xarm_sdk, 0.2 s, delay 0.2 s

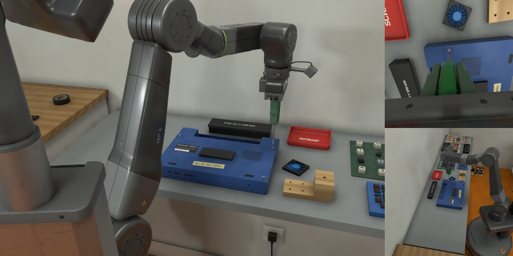R 438 -396 967, -1 1 -100, -94 34 1, 24. Base. Camera -486 -192 1438, 88 3 -47, 0 -100 -5
arm.set_servo_cartesian([437.7, -396.4, 966.6, 179.1, 0.0, -109.7])
arm.set_gripper_position(185)
base.move(0.0, 0.0, 0.0)

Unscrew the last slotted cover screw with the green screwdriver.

arm.set_servo_cartesian([436.8, -395.7, 966.8, 179.8, -0.2, -86.0])
arm.set_gripper_position(0)
base.move(0.1, 0.2, 0.0)
